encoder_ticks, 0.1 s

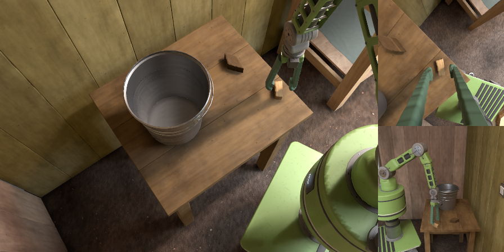R joints 41 53 115 -1 12 22, 429 -310 810, 0 0 -100, -88 -47 0, 62. Torso joints 96. Camera 336 409 1997, 24 -31 -92, -86 -51 -5
2511,2657,3354,2037,2184,2301,62,96

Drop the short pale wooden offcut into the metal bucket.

2513,2682,3348,2047,2159,2284,62,96
